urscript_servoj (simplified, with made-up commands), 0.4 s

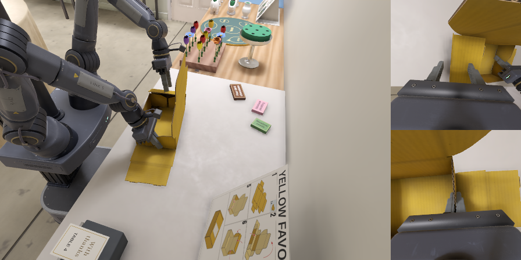R joints -21 26 -3 120 -68 27 74, 472 -119 18, 47 0 -88, 0 -100 0, 3. L joints -13 15 -5 107 -1 45 9, 457 134 104, 22 -33 -92, 1 -94 34, 60. Torso joints 367. Base. Camera 633 -644 686, -4 68 -73, 99 11 6
right: servoj([-0.3699, 0.4563, -0.0517, 2.0954, -1.1813, 0.4681, 1.2875])
right: rq_move(249)
left: servoj([-0.2225, 0.2555, -0.0831, 1.8718, -0.0208, 0.7932, 0.1653])
left: rq_move(116)
set_torso([0.367])
set_base([0.000, 0.000, 0.0000])

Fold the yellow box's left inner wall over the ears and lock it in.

right: servoj([-0.3651, 0.4664, -0.0479, 2.0908, -1.1720, 0.4704, 1.2732])
right: rq_move(255)
left: servoj([-0.3483, 0.2910, -0.1130, 1.9821, -0.1432, 0.5265, 0.3622])
set_base([0.000, 0.000, 0.0001])
